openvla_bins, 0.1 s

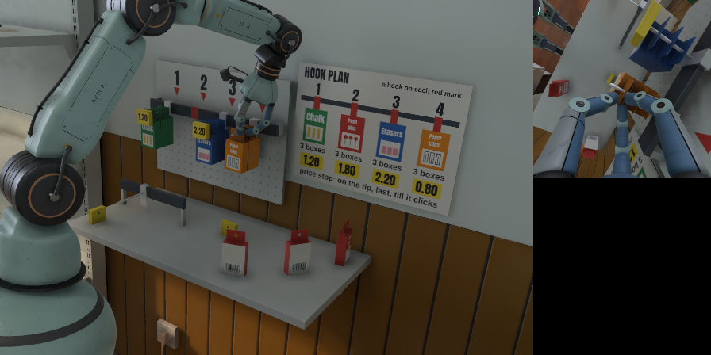R -56 -121 1319, -36 82 45, 51 -23 83, 10, tips 0 -14 146, 10 7 146, -11 7 146. Base. Camera 626, 6 -94 -34

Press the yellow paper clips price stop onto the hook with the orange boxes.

129 126 127 128 128 128 21 128 128 128 128 128 128 128 128 128 128 128 128
